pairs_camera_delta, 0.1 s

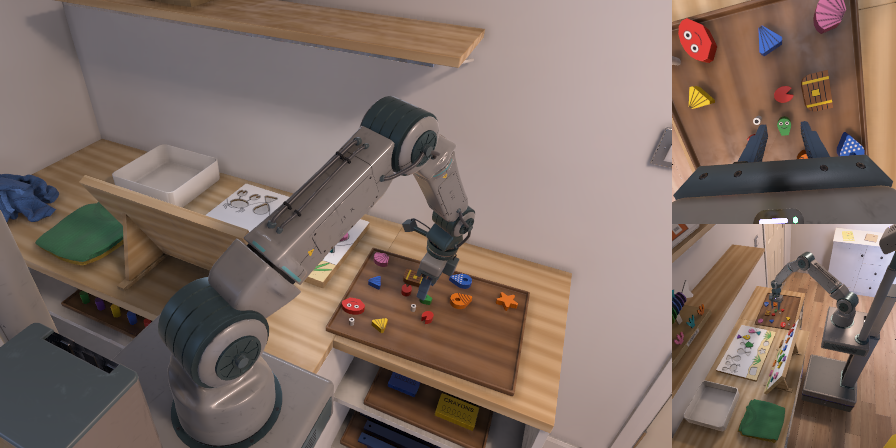R 217 151 1163, -13 75 64, 51 -50 70, 47. Base. Camera 861, 2 -80 -59

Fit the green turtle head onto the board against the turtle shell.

position x=-1 y=+11 z=+8 grip=-10 | base forward=+0 left=+0 turn_left=+0.0
